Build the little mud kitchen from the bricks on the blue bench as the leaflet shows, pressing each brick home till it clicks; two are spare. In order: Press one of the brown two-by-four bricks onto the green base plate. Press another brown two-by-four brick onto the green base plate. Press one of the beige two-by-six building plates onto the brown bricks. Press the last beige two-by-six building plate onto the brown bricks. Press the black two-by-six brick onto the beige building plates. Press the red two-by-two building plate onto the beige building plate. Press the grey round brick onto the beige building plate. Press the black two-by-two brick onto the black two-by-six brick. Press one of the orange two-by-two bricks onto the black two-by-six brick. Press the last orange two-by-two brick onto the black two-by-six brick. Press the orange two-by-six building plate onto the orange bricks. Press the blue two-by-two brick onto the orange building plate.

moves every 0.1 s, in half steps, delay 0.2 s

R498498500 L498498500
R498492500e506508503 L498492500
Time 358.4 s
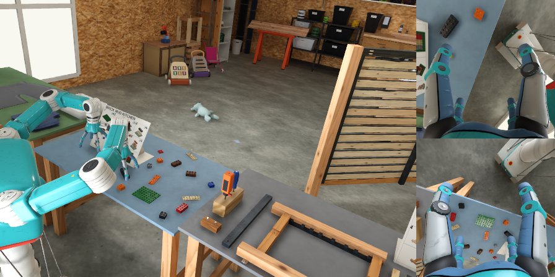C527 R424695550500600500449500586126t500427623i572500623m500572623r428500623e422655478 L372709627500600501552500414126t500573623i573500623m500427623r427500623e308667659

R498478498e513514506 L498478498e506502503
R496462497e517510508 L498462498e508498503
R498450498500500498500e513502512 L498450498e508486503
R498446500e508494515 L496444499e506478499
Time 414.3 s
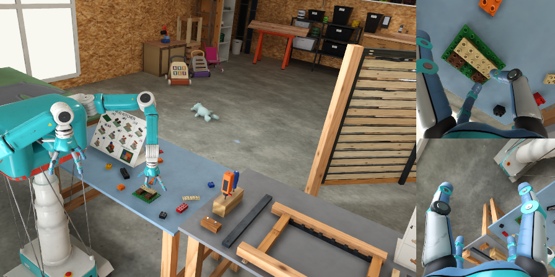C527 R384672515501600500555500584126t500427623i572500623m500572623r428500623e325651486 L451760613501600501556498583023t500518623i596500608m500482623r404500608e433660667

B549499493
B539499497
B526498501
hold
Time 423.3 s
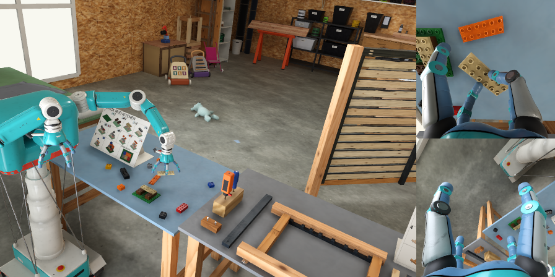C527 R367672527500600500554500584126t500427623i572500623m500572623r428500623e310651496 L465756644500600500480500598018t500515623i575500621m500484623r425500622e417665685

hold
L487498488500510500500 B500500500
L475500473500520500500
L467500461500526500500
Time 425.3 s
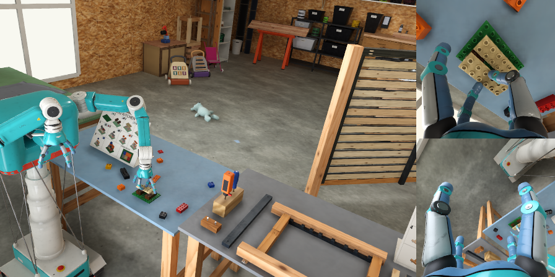C527 R368672527500600500554500584126t500427623i572500623m500572623r428500623e310651496 L440763612499600499555501583018t500515623i575500621m500484623r425500622e418668668

hold
L498504500
L498510500502500498500
L500510502
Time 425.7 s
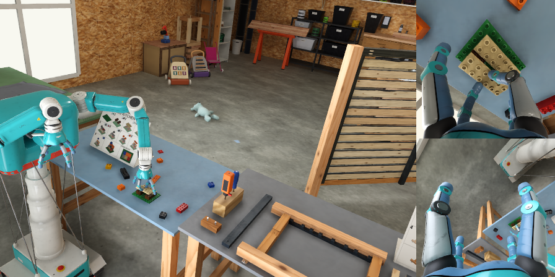C527 R368672527500600500554500584126t500427623i572500623m500572623r428500623e310651496 L440764612499600499555501583018t500515623i575500621m500484623r425500622e418668667

L501508504
L501506504
L500506502
hold
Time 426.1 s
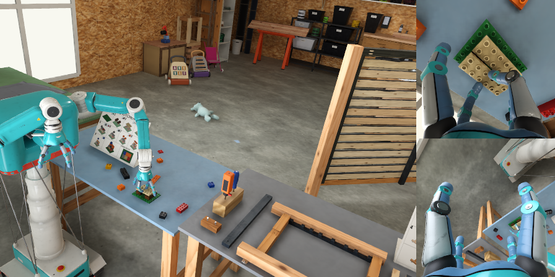C527 R368673527500600500554500584126t500427623i572500623m500572623r428500623e310651496 L440766612500600501555499583018t500515623i575500621m500484623r425500622e418670666

hold
hold
L498506502
L497514504
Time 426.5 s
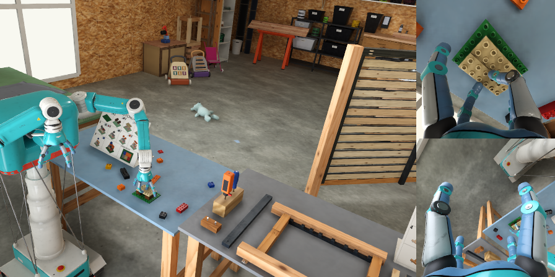C527 R368672527500600500554500584126t500427623i572500623m500572623r428500623e310651496 L440767612500600500555499583018t500515623i575500621m500484623r425500622e418670666

L497514504
hold
L498506502t500493497i505500498m500510496r494500498
L500498502t500498499i515500492m500503499r489500494
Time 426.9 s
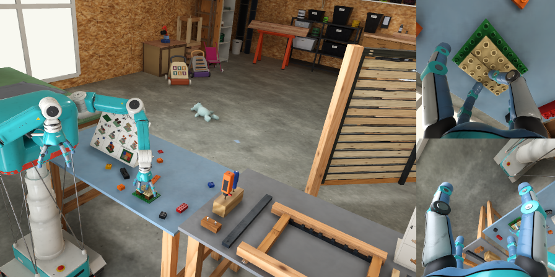C527 R367672527501600500554500584126t500427623i572500623m500572623r428500623e310651496 L440768612501600500555500583018t500516623i575500621m500484622r425500622e418671666

L500496502t500502500i515500491m500498500r485500491
L498492502i515500490m500498500r486500490
L498484500t500503501i510500492m500497501
L500480500500502500500t500505500i507500495m500495501r493500495
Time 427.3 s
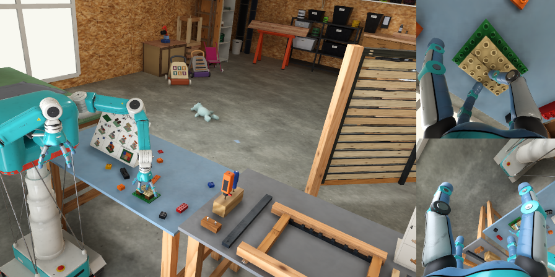C527 R368673527500600500555500584126t500427623i572500623m500572623r428500623e310651496 L440768612500600501555500583019t500516623i586500616m500484623r416500617e418671666

L500484500500516500500t500513500m500487500
L498492500500530500500t500520500m500480500r497500498
L498496502500538500500t500525500m500474500
L498498502500538500500t500521500m500477500
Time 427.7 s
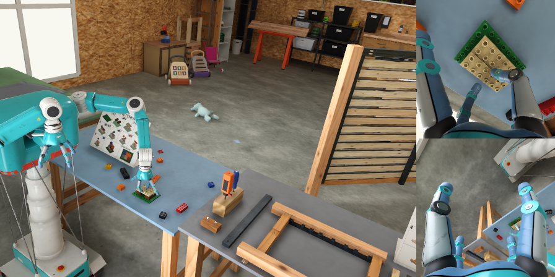C527 R368672527500600500554500584126t500427623i572500623m500572623r428500623e310651496 L440765612500600501559499581030t500522623i596500608m500479623r404500609e418669667

L498498502500538500500
L498498502500538500500
L498496500498538500500e500498500
L498496500498538500500
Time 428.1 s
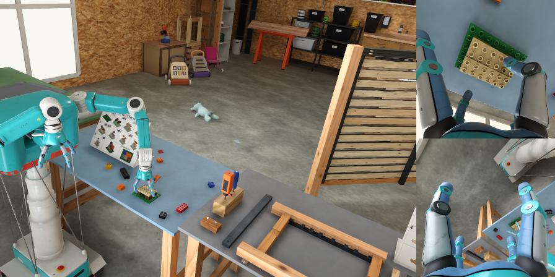C527 R368672527500600500554500584126t500427623i572500623m500572623r428500623e310651496 L440765612500600501579500561081t500548623i596500608m500453623r403500608e418670667

L498498500500538500500
L498498502500536500500
L500496502500536498500
L500496502500538498500
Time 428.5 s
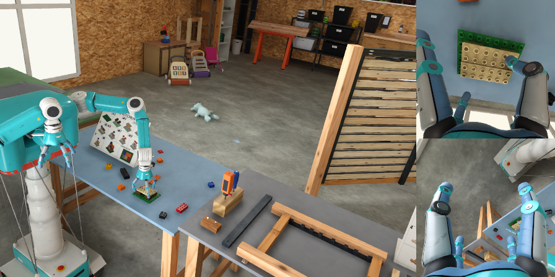C527 R368672527500600500554500584126t500427623i572500623m500572623r428500623e310651496 L440765612500600500594500535086t500550623i596500608m500450623r403500608e418670668

L498498502500538500500
L498498502500538500500
L498498500500536500500
L498496500500536500500
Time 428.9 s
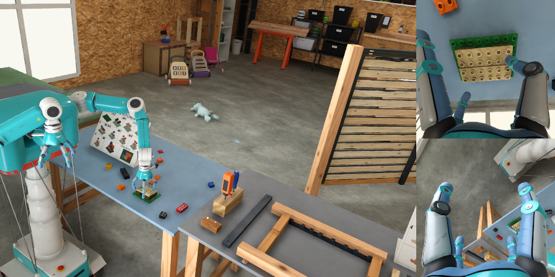C527 R368672527500600500554500584126t500427623i572500623m500572623r428500623e310651496 L440765612500600501600500508086t500550623i596500608m500450623r403500608e418670668

L498496500498538500500
L498496502498538500500
L500498502500538500500
L500498502500536500500
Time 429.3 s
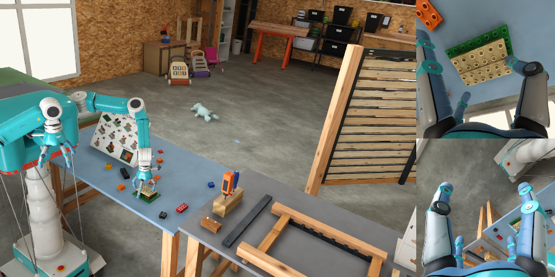C527 R368672527500600500554500584126t500427623i572500623m500572623r428500623e310651496 L440765612500600500598500480086t500550623i596500608m500450623r403500608e418671669

L498498502500536500500
L498496502500536500500
L498496500500522500500
hold
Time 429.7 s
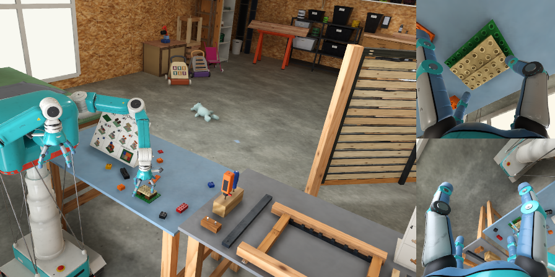C527 R368673527500600500554500584126t500427623i572500623m500572623r428500623e310651496 L440765612500600500588500453086t500550623i596500608m500450623r403500608e418672669

hold
hold
L499506504
L501514506
L501514504
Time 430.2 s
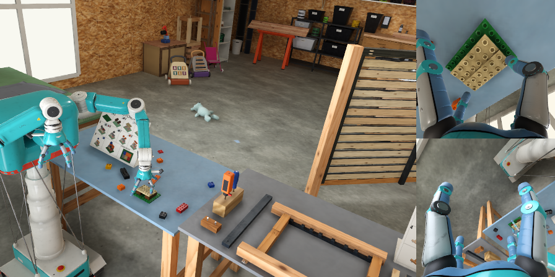C527 R368672527500600500554500584126t500427623i572500623m500572623r428500623e310651496 L440765612500600500583500445086t500550623i596500608m500450623r403500608e418672669

L500508502
hold
L498500502
hold
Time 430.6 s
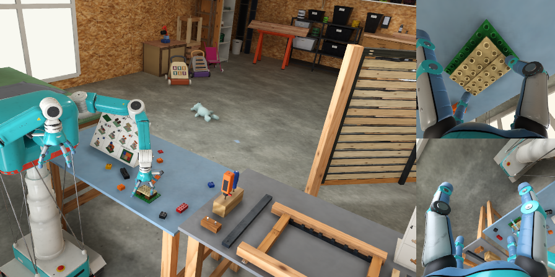C527 R368673527500600500554500584126t500427623i572500623m500572623r428500623e310651496 L440768613500600500583500445086t500550623i596500608m500450623r403500608e418674669

Lt500495500m500504500
Lm500505500
Lt500495500m500501500
hold
Lt500501500m500502500
Lt500496500i499500501m500508500r501500501
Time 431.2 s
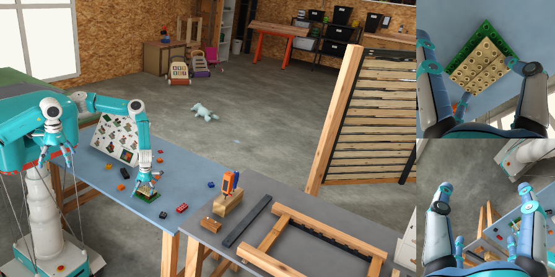C527 R368672527500600500554500584126t500427623i572500623m500572623r428500623e310651496 L440768612500600500583500445083t500548623i596500608m500451623r403500608e418674669

Lt500492499i496500503m500514499r504500503
Lt500490499i493500505m500516498r507500505
L498502502m500513499
L498510502t500489499i495500504m500516498r505500504
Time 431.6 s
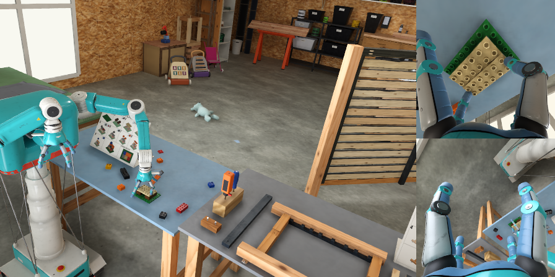C527 R368672527500600500554500584126t500427623i572500623m500572623r428500623e310651496 L440768613500600500583500445079t500547623i594500611m500454623r406500610e418674669

L497518504i494500504r506500504
L497526506t500490499
L495530505500500500500i494500504r506500504
L495532507i494500503m500516499r506500503
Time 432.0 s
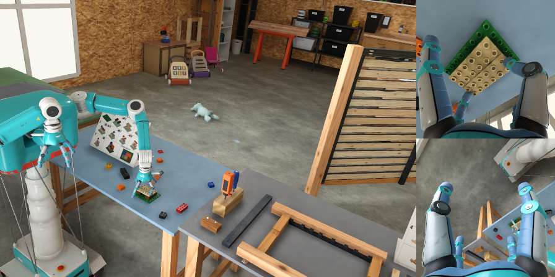C527 R367672527501600500554500584126t500427623i572500623m500572623r428500623e310651496 L440768612500600500583500445078t500546623i587500616m500454623r413500615e418674669

L495536507i494500503r506500503
L495536507t500494500i494500503m500510501r506500503e499514492
Li499500501r501500501
Li502500499r498500499
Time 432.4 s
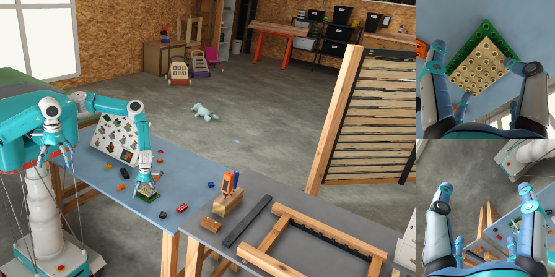C527 R367672527501600500554500584126t500427623i572500623m500572623r428500623e310651496 L440769612500600500583500445078t500546622i580500619m500454621r420500619e418675669

Li504500498r496500498
hold
Li503500498r497500498
L495534507
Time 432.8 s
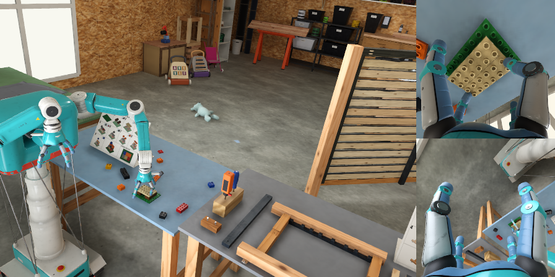C527 R367672527501600500555500584126t500427623i572500623m500572623r428500623e310651496 L440769612500600500583500445079t500546622i581500619m500454621r419500619e418674668

L495524505
L497514504i502500499r499500500
L498506502t500496501i504500498m500507502r496500498
L498500502t500501501i507500495m500501502r493500496
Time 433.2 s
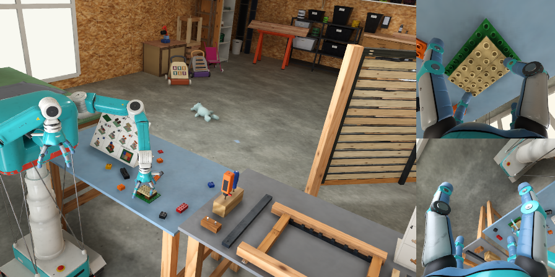C527 R367672527501600500554500584126t500427623i572500623m500572623r428500623e310651496 L440769612500600500583500445079t500546622i583500617m500454621r416500617e418674668

L498500502t500504500i509500493m500496501r490500493
L498496502t500504500i509500493r491500493
L498486502t500504500i507500495m500494500
L500472500
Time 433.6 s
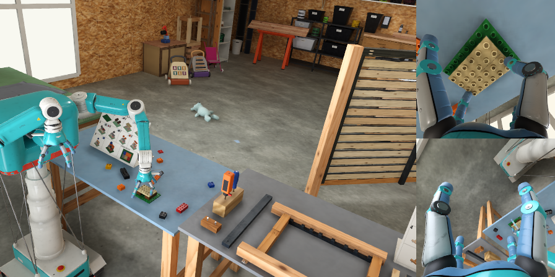C527 R368672527500600500554500584126t500427623i572500623m500572623r428500623e310651496 L440768612500600500583500445081t500548623i591500612m500454623r408500612e418674668

L500460500m500498500r498500498
L498460502t500499500m500500501
L498474500t500499500m500501500
L498488500r497500497
